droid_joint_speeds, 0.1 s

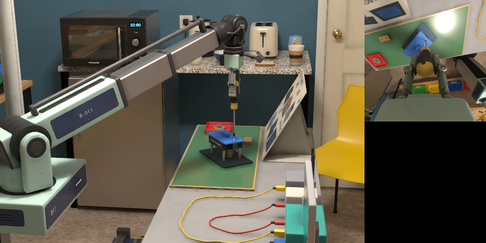R joints -48 107 177 177 0 -106 -122, 577 578 278, 1 1 -100, -18 -98 -1, 32. Torso joints 580. Base. Camera 763 -1479 779, -17 94 -28, 98 17 -2

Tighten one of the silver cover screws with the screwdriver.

[0.00, 0.00, 0.001, 0.001, 0.01, 0.00, 0.13, 1.00, 0.000, 0.000, 0.000, 0.00]
